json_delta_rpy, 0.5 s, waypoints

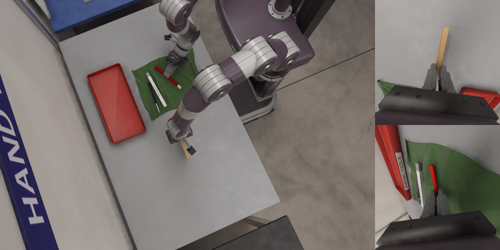R 399 -29 21, 61 30 -73, -66 -32 -68, 8. L 460 271 73, -1 0 -100, 100 1 -1, 12. Base. Camera 514 528 1462, -7 -21 -98, -93 38 -1

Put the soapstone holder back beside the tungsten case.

{"right": {"position": {"x": -0.6, "y": 0.1, "z": -0.7}, "grip": 0.24}, "left": {"position": {"x": -0.2, "y": -0.1, "z": 0.2}, "grip": 0.00}, "base": {"forward": -0.2, "left": -0.1, "turn_left": 0.0}}
